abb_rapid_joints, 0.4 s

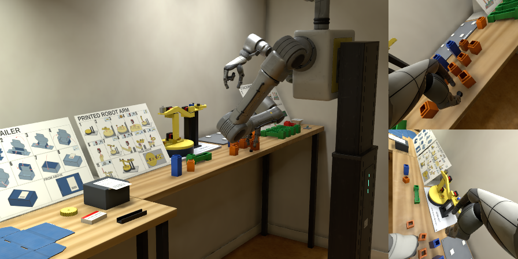R joints 50 47 -40 138 57 -88 42, 528 -89 322, -1 0 -100, 74 68 0, 22, tips 14 24 134, 16 78 135, 7 46 80, -11 43 71. L joints 36 14 -83 111 0 -90 78, 430 -108 42, 0 1 -100, -95 32 0, 16, tips 15 -28 134, 16 -73 136, 7 -47 80, -11 -43 72. Torso joints 814. Base. Camera -759 2057 604, 57 -80 -20, -82 -58 0
T_ROB_R: MoveAbsJ [49.9,47.1,-40.2,137.7,56.7,-87.8,41.8], vmax, fine, tool0;
T_ROB_R: g_MoveTo 22.3;
T_ROB_R: Set_thumb [14.2,24.0,134.1];
T_ROB_R: Set_index [16.1,78.4,135.4];
T_ROB_R: Set_middle [6.6,46.5,79.9];
T_ROB_R: Set_ring [-10.6,43.4,70.9];
T_ROB_L: MoveAbsJ [35.9,13.5,-83.2,110.6,-0.3,-89.5,78.0], vmax, fine, tool0;
T_ROB_L: g_MoveTo 15.7;
T_ROB_L: Set_thumb [14.8,-28.0,134.4];
T_ROB_L: Set_index [16.3,-73.0,135.8];
T_ROB_L: Set_middle [6.8,-46.7,79.9];
T_ROB_L: Set_ring [-10.8,-43.5,71.6];
Set_torso [814.5];
Set_base [0.0,0.0,0.0];

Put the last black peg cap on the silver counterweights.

T_ROB_R: g_MoveTo 22.5;
T_ROB_R: Set_thumb [14.3,23.8,134.2];
T_ROB_R: Set_index [15.9,77.7,135.4];
T_ROB_R: Set_middle [6.5,46.7,80.2];
T_ROB_R: Set_ring [-10.6,43.6,70.9];
T_ROB_L: MoveAbsJ [35.7,13.7,-83.4,110.2,-0.6,-88.9,78.0], vmax, fine, tool0;
T_ROB_L: g_MoveTo 15.2;
T_ROB_L: Set_thumb [14.4,-28.0,134.4];
T_ROB_L: Set_index [16.1,-72.8,135.7];
T_ROB_L: Set_middle [6.7,-47.6,80.2];
T_ROB_L: Set_ring [-10.8,-43.1,71.3];
Set_base [0.1,0.0,0.0];
